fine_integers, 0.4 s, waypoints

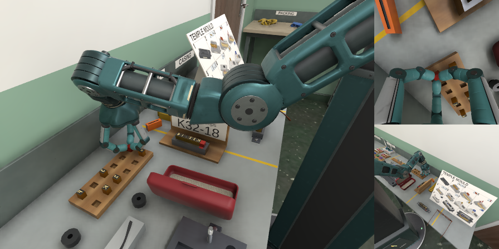R 317 -449 22, -1 6 -100, 65 76 4, 11, tips 0 -14 137, 12 7 136, -12 7 137. Base. Camera 497 -52 395, -57 -57 -59, -71 71 0
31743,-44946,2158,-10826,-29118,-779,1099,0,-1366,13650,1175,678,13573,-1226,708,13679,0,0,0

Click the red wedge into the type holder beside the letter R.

31743,-44946,5658,-10827,-29118,-778,0,0,-874,13340,674,378,13266,-528,309,13174,78,1,0
